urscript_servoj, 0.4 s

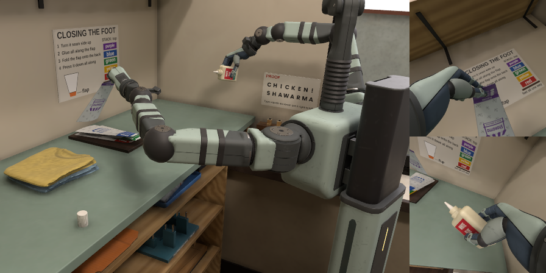R joints 158 19 23 86 13 -36 3, 582 -142 1034, 0 41 -91, 100 -1 -1, 23, tips 12 18 105, 18 54 106, 3 53 106, -11 53 103. L joints 94 58 92 89 -6 27 -76, 716 286 1035, 88 -24 -41, -46 -20 -87, 0, tips 12 -34 106, 14 -46 106, 5 -37 59, -8 -34 53. Torso joints 536. Base. Camera -433 990 1331, 66 -66 -35, -70 -72 4
servoj([2.7619, 0.3400, 0.3952, 1.5020, 0.2192, -0.6360, 0.0546]) # right
rq_move(181) # right
set_thumb([0.012, 0.018, 0.105]) # right
set_index([0.018, 0.054, 0.106]) # right
set_middle([0.003, 0.053, 0.106]) # right
set_ring([-0.011, 0.053, 0.103]) # right
servoj([1.6436, 1.0074, 1.6109, 1.5488, -0.1041, 0.4649, -1.3303]) # left
rq_move(255) # left
set_thumb([0.012, -0.034, 0.106]) # left
set_index([0.014, -0.046, 0.106]) # left
set_middle([0.005, -0.037, 0.059]) # left
set_ring([-0.008, -0.034, 0.053]) # left
set_torso([0.536])
set_base([0.000, 0.000, 0.0000])

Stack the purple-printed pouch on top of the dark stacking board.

servoj([2.7641, 0.3403, 0.3952, 1.5030, 0.2196, -0.6368, 0.0549]) # right
rq_move(229) # right
set_thumb([0.013, 0.033, 0.101]) # right
set_index([0.017, 0.045, 0.103]) # right
set_middle([0.004, 0.048, 0.104]) # right
set_ring([-0.011, 0.051, 0.102]) # right
servoj([1.5451, 1.0279, 1.5407, 1.5726, -0.2811, 0.4515, -1.3567]) # left
rq_move(254) # left
set_thumb([0.013, -0.042, 0.104]) # left
set_index([0.015, -0.038, 0.104]) # left
set_base([0.000, 0.000, -0.0001])
